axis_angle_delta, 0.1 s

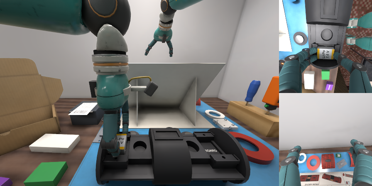R 791 -230 1124, 70 -11 -70, -16 -99 0, 126, tips 0 -75 146, 12 74 147, -12 74 147. L 378 4 915, -1 0 -100, -99 15 1, 41, tips 0 30 145, 12 -29 146, -12 -29 147. Base. Head -9 19. Camera 200 -15 1082, 93 -15 -32, -16 -99 0

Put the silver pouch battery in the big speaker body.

right position: 0.0 0.0 0.0
left position: 0.0 0.0 0.0; gripper: 2.7; thumb: 0.0 -0.3 0.0; index: 0.0 0.2 -0.1; middle: 0.0 0.3 0.0
base: 0.0 0.0 0.0
